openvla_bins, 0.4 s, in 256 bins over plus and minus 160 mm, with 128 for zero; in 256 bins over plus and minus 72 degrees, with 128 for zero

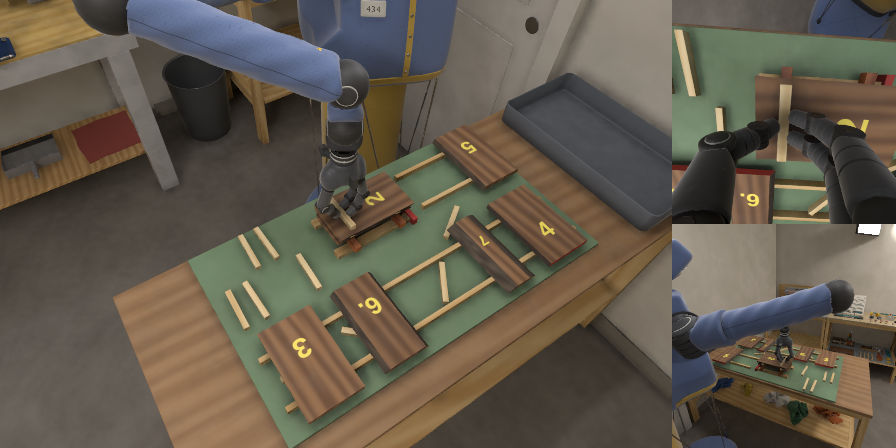R 14 -37 1177, -1 60 80, 84 -43 34, 9, tips 0 -17 176, 15 15 177, -15 15 177. Base. Camera 1032, 1 -60 -80

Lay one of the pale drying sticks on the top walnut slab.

128 128 127 128 128 128 34 128 117 130 128 139 130 128 139 130 128 128 128
